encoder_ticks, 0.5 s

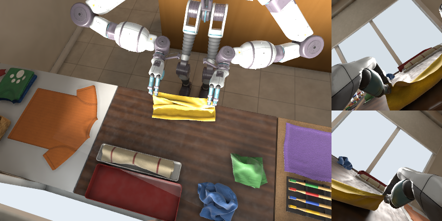R joints 84 57 -103 140 -33 -88 100, 573 -145 879, 67 0 -75, 75 0 67, 0, tips 18 55 152, 29 66 155, 6 67 154. L joints 38 53 -55 140 -39 -71 79, 562 149 867, 67 1 -74, -74 0 -67, 0, tips 21 -49 154, 31 -63 155, 6 -60 154. Torso joints 434. Base. Camera 1101 118 1812, -42 -17 -89, -26 96 -7
3007,2700,876,3645,1674,1052,3183,0,18,55,152,29,66,155,6,67,154,2477,2647,1426,3642,1599,1239,2944,0,21,-49,154,31,-63,155,6,-60,154,434,0,0,2048

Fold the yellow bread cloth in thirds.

3151,2712,984,3650,2048,1115,3090,0,25,80,141,29,45,146,6,58,150,2652,2626,1495,3650,1973,1141,2801,0,25,-83,140,28,-41,146,7,-51,149,435,0,0,2048
